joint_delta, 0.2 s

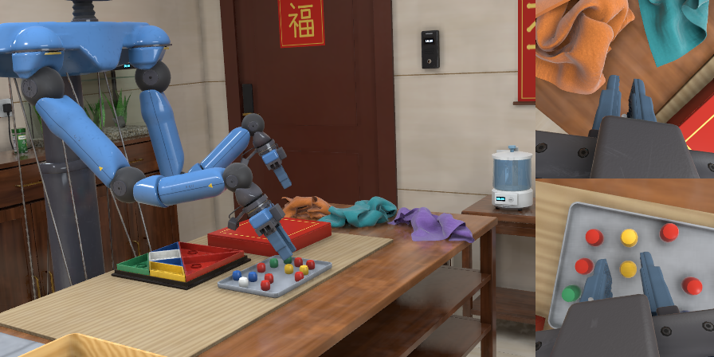R joints -13 37 64 5 -70 -9, 738 -44 890, 49 19 -85, 37 -93 0, 34. L joints 36 2 130 0 -106 -2, 413 454 952, 35 26 -90, 55 -83 -2, 13. Torso joints 663. Base. Camera 1698 -1468 1386, -57 80 -18, 82 57 -6

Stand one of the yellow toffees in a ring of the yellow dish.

R500501488500512499500 B500500500
